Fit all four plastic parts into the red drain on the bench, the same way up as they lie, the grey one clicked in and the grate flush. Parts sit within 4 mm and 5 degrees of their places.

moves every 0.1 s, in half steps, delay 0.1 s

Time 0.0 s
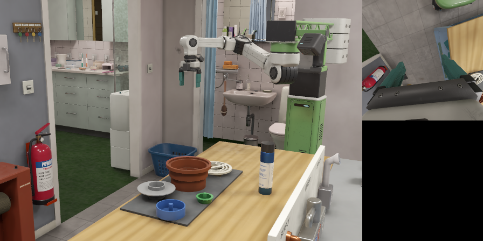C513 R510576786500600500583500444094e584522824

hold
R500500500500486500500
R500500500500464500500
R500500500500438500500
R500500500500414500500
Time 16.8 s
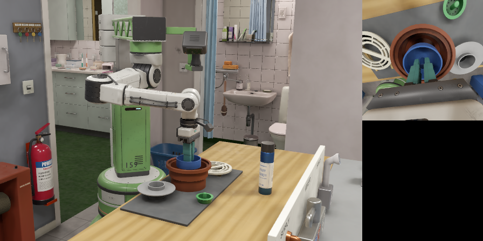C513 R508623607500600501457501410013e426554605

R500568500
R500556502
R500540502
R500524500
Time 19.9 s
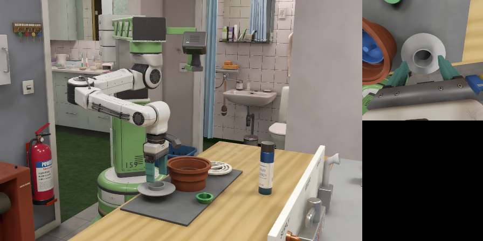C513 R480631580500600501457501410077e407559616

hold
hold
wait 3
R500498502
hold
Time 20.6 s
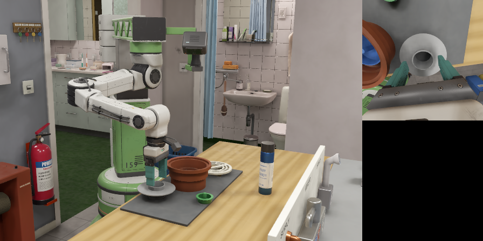C513 R480632580500600500457500410077e407559616

hold
hold
R500510500
R500520500
R500526500
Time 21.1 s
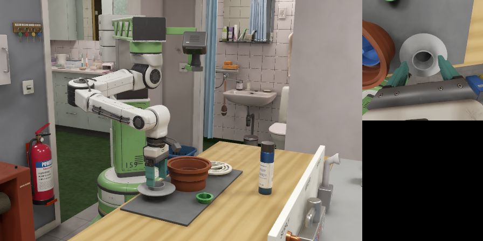C513 R480633580500600500457500410077e407560616

R500522500500500500476
R500516500
R500508500
R500504500
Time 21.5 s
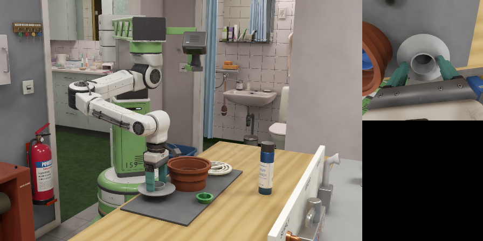C513 R480637580500600500457501410077e407562616

hold
hold
hold
hold
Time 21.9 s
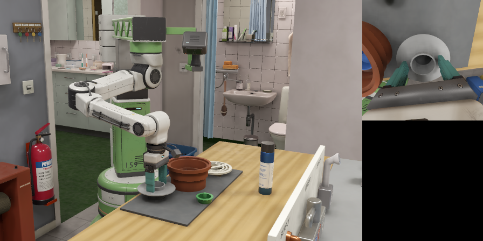C513 R480638580500600500457501410077e408563616

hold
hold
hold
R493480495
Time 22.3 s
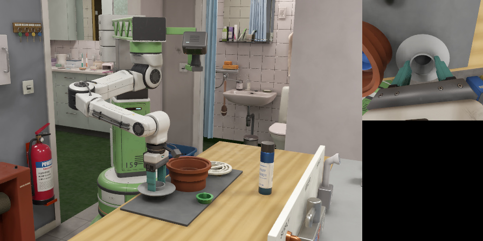C513 R480638580500600500457501410059e408562616

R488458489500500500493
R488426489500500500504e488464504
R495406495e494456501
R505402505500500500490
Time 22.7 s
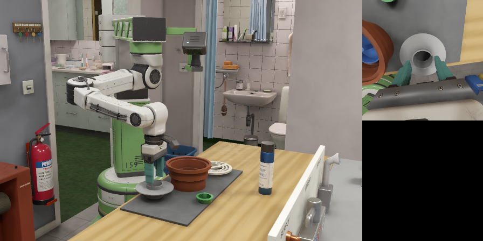C513 R478627578500600500457500410060e406558616

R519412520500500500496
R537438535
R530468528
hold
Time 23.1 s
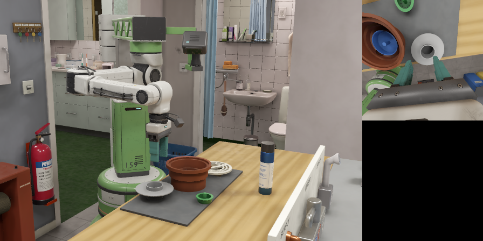C513 R484611583500600500457500410050e407548615

hold
hold
R495510497500500500524
R491522493
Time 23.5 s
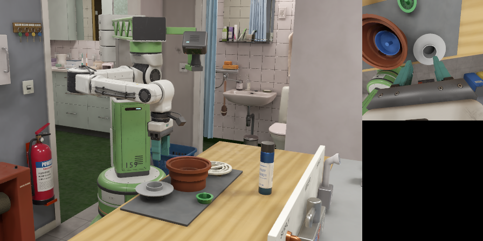C513 R483611583500600500457500410062e407548615

R486544490
R484562488
R482572486
R484570486
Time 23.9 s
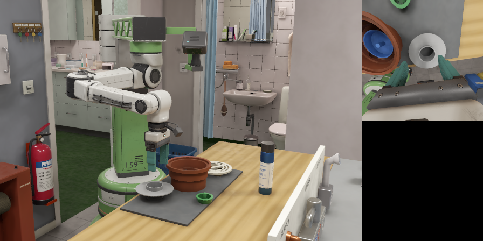C513 R481621581500600500457501410077e407553616

R488554489
R491536493
R495516497
hold
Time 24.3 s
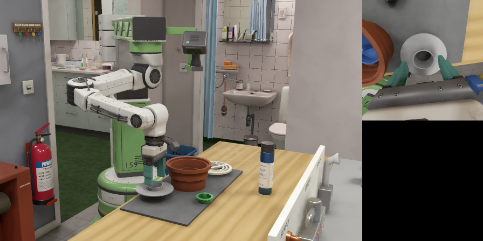C513 R478631579500600500457500410077e406559616

hold
R500510500
R500520498
R500526498
R500524500500500500476
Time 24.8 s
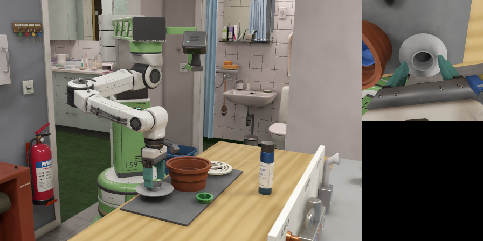C513 R478634578500600500457500410077e406561616

R500518500
R500510500
hold
hold
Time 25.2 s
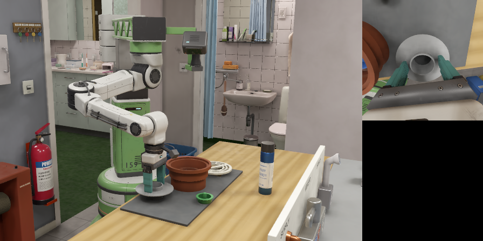C513 R478638578500600500457501410075e407563616

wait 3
R500498500500500500493
R500498500500500500504
hold
hold
R500482500
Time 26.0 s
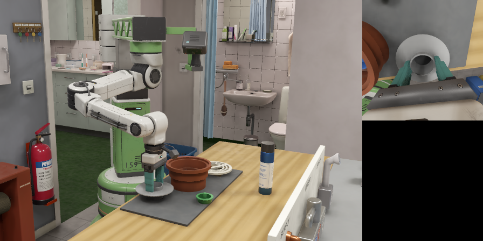C513 R478638578500600500457500410059e407563616

R500460500
R498432500
R500414502
R500410502
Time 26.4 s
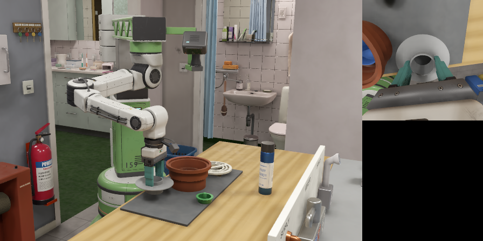C513 R478630578500600500457500410059e406558616

R505420503
R518436516e502474498
R535452532
R553468551
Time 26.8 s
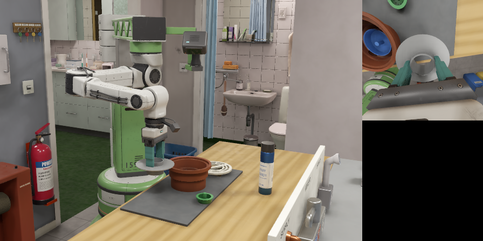C513 R480614580500600500457500410059e406549616

R567476564
R576486572
R578494572
R574506571
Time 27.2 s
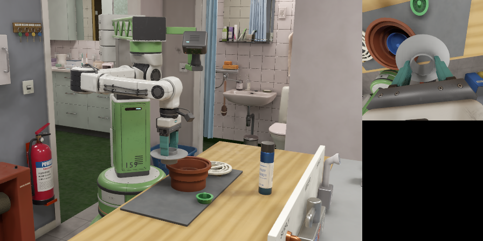C513 R495609594500600500457500410059e416546610

R567520564
R551538548
R532550530
R516548516
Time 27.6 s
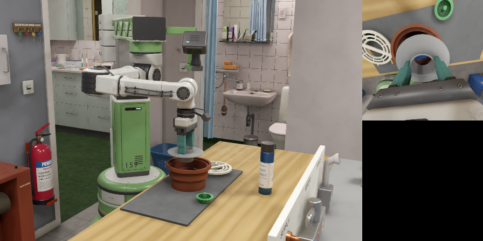C513 R506613605500600500457500410059e424548606

R507536507
R500520502
hold
hold
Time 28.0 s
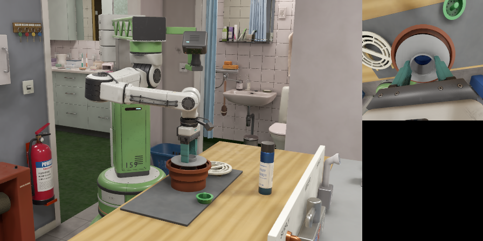C513 R508621607500600500457500410059e426553605

hold
R500506500
R500512500
R500516500
R498514500
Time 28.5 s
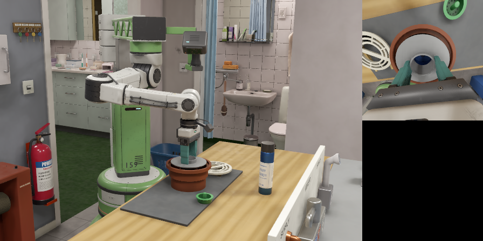C513 R508622607500600500457500410059e426554605

R500514500
R500514500
R500520500
R500526500
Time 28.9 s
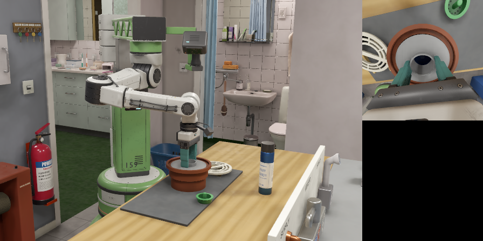C513 R508626607500600500457500410059e426556605

R500530500
R500528500
R500524500
R500520500
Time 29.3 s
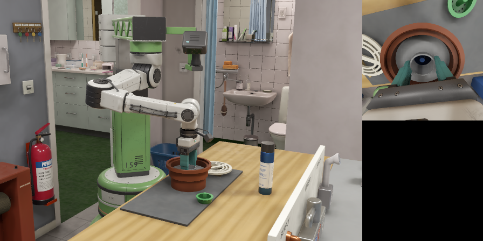C513 R508632606500600500457500410059e427559605

R500518500
R498524500
R498528500
R498532500
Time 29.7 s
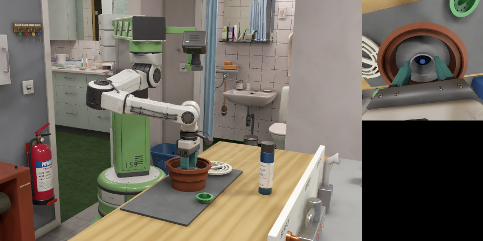C513 R508633607500600500457500410059e427560605

R498534500
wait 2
R498522500
R498512500
R498504500
R498498500
R500496500
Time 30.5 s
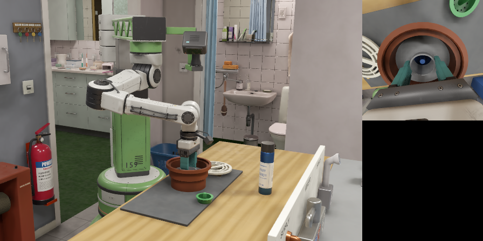C513 R508633607500600500457500410059e427560605

hold
hold
R498498500500500500510
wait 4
R500500500
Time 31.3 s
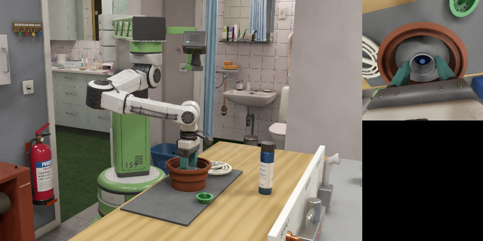C513 R508633607500600500457500410069e427559605

hold
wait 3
R500484500
R500464500500500500460
R503444494500500500460e496474499
